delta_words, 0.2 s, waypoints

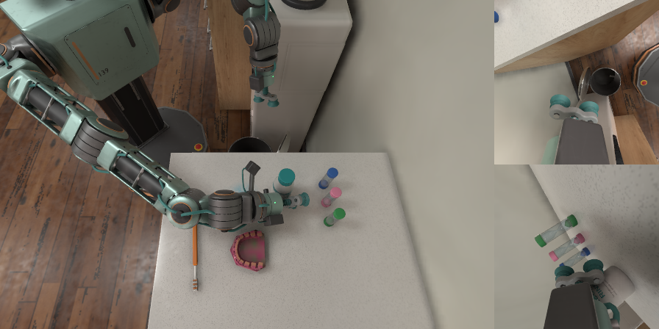R 135 596 188, 91 35 21, -38 91 12, 40. L 64 582 476, 12 95 -29, -80 27 53, 40. Camera 1559, 2 90 43, 100 -2 0

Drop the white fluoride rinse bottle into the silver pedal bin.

R away 19 ccw 5 tipright 1 L up 39 near 21 tipaway 3 cw 6 tipright 1
